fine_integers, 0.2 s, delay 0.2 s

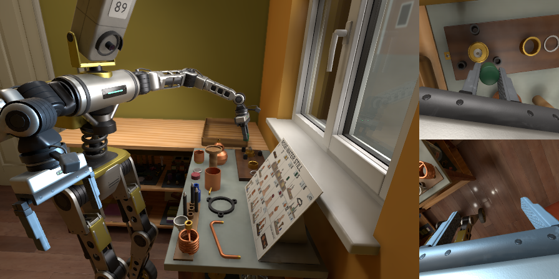R 324 -400 263, 20 0 -98, 0 -100 0, 110. L 481 543 141, 25 -1 -97, -3 -100 1, 30. Base. Camera 695 -657 579, -31 88 -36, 94 34 2
32351,-40013,26257,-31249,-63,-3114,11000,48104,54331,14148,31048,-428,3991,3043,0,0,0

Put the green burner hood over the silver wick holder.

32348,-40019,26243,-31253,-63,-3108,11000,50453,57127,10737,31180,458,4016,2044,-1,0,-3
